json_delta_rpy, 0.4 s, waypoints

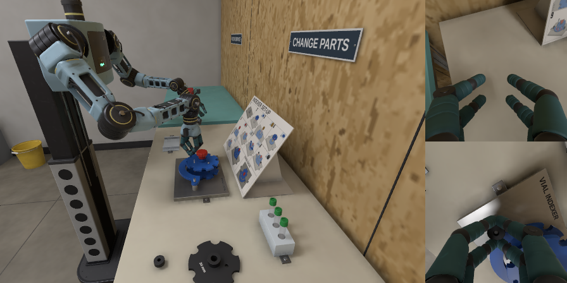R 448 -123 920, -1 0 -100, 86 -51 0, 0, tips 19 -5 131, 19 5 131, -19 5 130, -19 -3 129. L 522 249 960, 60 -25 -76, -39 -92 0, 31, tips 19 24 131, 19 -23 131, -19 -24 131, -19 23 131. Base. Camera 436 -978 1378, 11 89 -44, 99 -13 -1

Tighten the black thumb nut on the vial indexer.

{"right": {"position": {"x": 0.1, "y": 1.0, "z": -0.5}, "rotation": {"roll": 0.0, "pitch": -0.3, "yaw": -56.9}, "thumb": {"thumb_x": -0.6, "thumb_y": 13.4, "thumb_z": -6.3}, "index": {"index_x": 0.0, "index_y": -19.2, "index_z": -10.4}, "middle": {"middle_x": 0.0, "middle_y": -15.8, "middle_z": -8.2}, "ring": {"ring_x": 0.0, "ring_y": 13.4, "ring_z": -7.5}}, "left": {"position": {"x": 0.3, "y": 0.2, "z": -0.3}, "thumb": {"thumb_x": 0.0, "thumb_y": -0.5, "thumb_z": -0.4}, "index": {"index_x": 0.0, "index_y": 0.0, "index_z": 0.5}, "middle": {"middle_x": 0.0, "middle_y": 0.4, "middle_z": -0.2}, "ring": {"ring_x": 0.0, "ring_y": 0.1, "ring_z": 0.1}}, "base": {"forward": 0.1, "left": -0.1, "turn_left": 0.0}}
